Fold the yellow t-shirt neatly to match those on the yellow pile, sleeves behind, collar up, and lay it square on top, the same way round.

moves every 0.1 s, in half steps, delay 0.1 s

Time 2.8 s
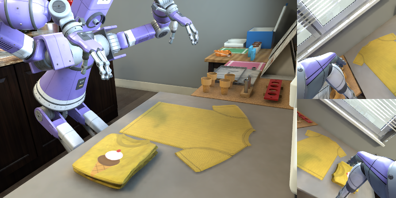C521 R453550444500600500584500446096t515488623i521606624m504606625r487607622e357500446 L536542535500600500416500554096t515512623i521394624m504394625r487393622e514531613

hold
B505498501
B516493505
B531487509
B544481512
B550479513
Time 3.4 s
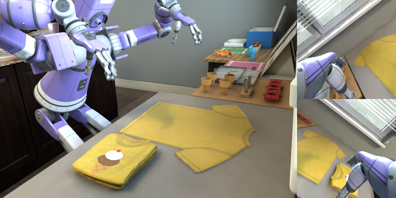C521 R459550438500600499585499447096t515488623i521606624m504606625r487607622e362500440 L541541530500600500415500553096t515512623i521394624m504394625r487393622e517531610

B547480513
B538484511
B525489507
hold
hold
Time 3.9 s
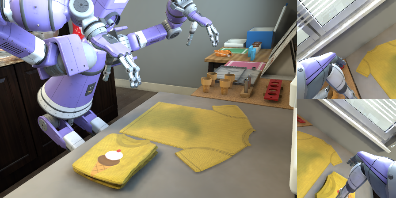C521 R477551421500600500587500450096t515488623i521606624m504606625r487607622e381500419 L555542516500600500413500550096t515512623i521394624m504394625r487393622e528531594

hold
hold
hold
hold
hold
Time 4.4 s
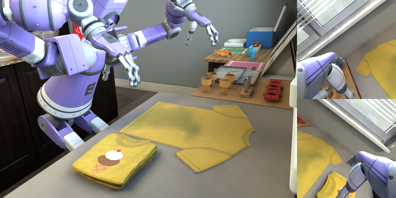C521 R476550422500600500587500450096t515488623i521606624m504606625r487607622e380500420 L554542517500600500413500550096t515512623i521394624m504394625r487393622e528531595

hold
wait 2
R500500498
R497500494504500497500
R496502489507502495500
R495504483509502492500
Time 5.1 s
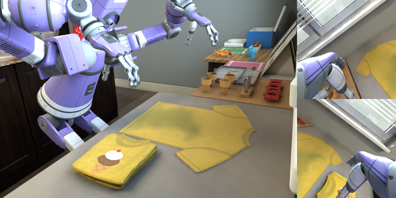C521 R475550422502600501587499450096t515488623i521606624m504606625r487607622e379501419 L554542517500600500413500550096t515512623i521394624m504394625r487393622e528531595

R496508480510502490500e479540484
R496512480514500487500e478554480
R499516482516498487500
R505522483519496484500
R512528489521494484500
